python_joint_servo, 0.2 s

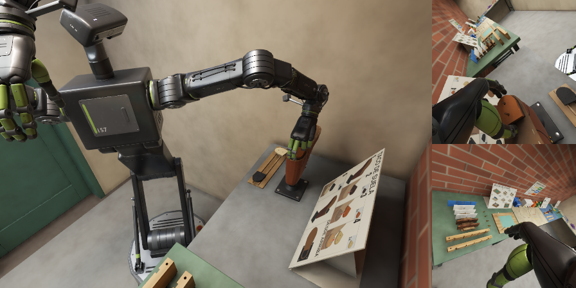R joints 134 9 -81 79 -85 101 -109, 425 35 607, 0 0 -100, 100 0 0, 96, tips 15 -12 123, 21 106 124, 4 106 125, -13 107 122, -28 104 102. L joints 127 56 103 72 68 93 21, 155 655 219, 2 -1 -100, -76 65 -2, 68, tips 15 -5 125, 24 -88 125, 6 -88 125, -10 -41 61, -22 -40 54. Torso joints 470. Base. Camera 831 333 781, -82 2 -58, 9 99 -10
right.servo_j([2.340, 0.158, -1.418, 1.383, -1.480, 1.761, -1.898])
right.gripper.move(0.096)
right.move_thumb(0.015, -0.012, 0.123)
right.move_index(0.021, 0.106, 0.124)
right.move_middle(0.004, 0.106, 0.125)
right.move_ring(-0.013, 0.107, 0.122)
right.move_little(-0.028, 0.104, 0.102)
left.servo_j([2.209, 0.984, 1.803, 1.256, 1.182, 1.619, 0.362])
left.gripper.move(0.068)
left.move_thumb(0.015, -0.005, 0.125)
left.move_index(0.024, -0.088, 0.125)
left.move_middle(0.006, -0.088, 0.125)
left.move_ring(-0.010, -0.041, 0.061)
left.move_little(-0.022, -0.040, 0.054)
torso.move(0.470)
base.move(0.000, 0.000, 0.000)

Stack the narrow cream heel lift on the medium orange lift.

left.servo_j([2.226, 0.965, 1.769, 1.265, 1.183, 1.643, 0.364])
left.gripper.move(0.082)
left.move_thumb(0.015, 0.002, 0.125)
left.move_index(0.023, -0.095, 0.125)
left.move_middle(0.006, -0.096, 0.125)
left.move_ring(-0.010, -0.039, 0.064)
left.move_little(-0.021, -0.039, 0.057)
